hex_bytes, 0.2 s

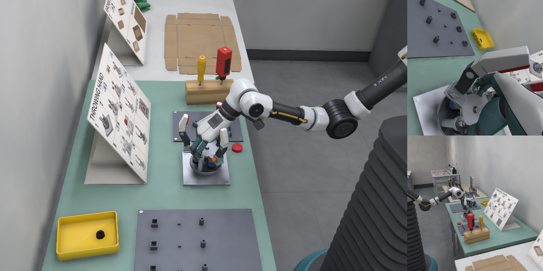R 63 915 974, -11 98 16, -80 0 -60, 71, tips 14 3 124, 24 95 125, 7 81 125, -10 43 56, -22 42 50. Base. Camera 1013, 4 66 75, 100 -6 0

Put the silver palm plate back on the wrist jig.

7CD7FB6E58008008002318097C17FF8018407FE8028AD8008037FD8287F77FE82E800800800
